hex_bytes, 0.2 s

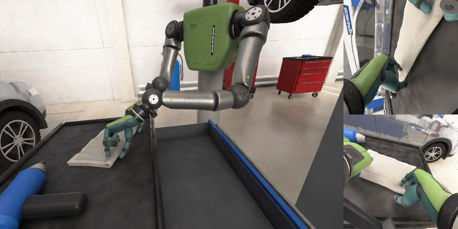R -176 321 592, -8 92 -38, -99 -2 14, 19, tips 15 23 124, 15 71 125, 6 44 74, -10 41 66, -21 39 59. L -203 321 424, -15 78 -61, 98 5 -18, 19, tips 15 -23 124, 15 -71 125, 6 -43 74, -10 -40 66, -22 -39 59. Camera 1163, -2 40 92, 100 4 0

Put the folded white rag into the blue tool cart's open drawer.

7E67FF83F800800800CEC800800800800800800800800800800800800800800800838803834800800800CCC800800800800800800800800800800800800800800800
